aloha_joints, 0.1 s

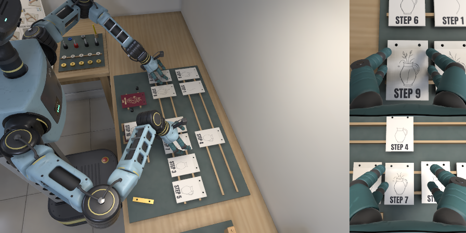R joints 80 51 -90 113 -131 71 -21, 557 -174 890, 58 0 -82, 0 -100 0, 78, tips 19 -47 131, 19 47 131, -19 48 131, -19 -47 131. L joints 103 58 -124 110 -128 47 -20, 563 263 842, 58 -1 -82, -2 -100 0, 60, tips 19 40 131, 19 -36 132, -19 -48 131, -19 47 131. Torso joints 641. Base. Camera 384 -607 1711, 17 55 -82, 97 -23 5
[1.792, 1.018, -2.171, 1.918, -2.240, 0.823, -0.349, 0.54, 0.019, 0.040, 0.131, 0.019, -0.036, 0.132, -0.019, -0.048, 0.131, -0.019, 0.047, 0.131, 1.403, 0.887, -1.562, 1.976, -2.288, 1.241, -0.362, 0.70, 0.019, -0.047, 0.131, 0.019, 0.047, 0.131, -0.019, 0.048, 0.131, -0.019, -0.047, 0.131, 0.641, 0.000, 0.000, 0.000]

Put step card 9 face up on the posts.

[1.861, 1.021, -2.130, 2.005, -2.177, 0.927, -0.345, 0.65, 0.019, 0.045, 0.132, 0.019, -0.045, 0.131, -0.019, -0.045, 0.131, -0.019, 0.045, 0.131, 1.404, 0.889, -1.562, 1.977, -2.288, 1.241, -0.361, 0.70, 0.019, -0.047, 0.131, 0.019, 0.048, 0.131, -0.019, 0.047, 0.131, -0.019, -0.047, 0.131, 0.641, 0.000, 0.000, 0.000]
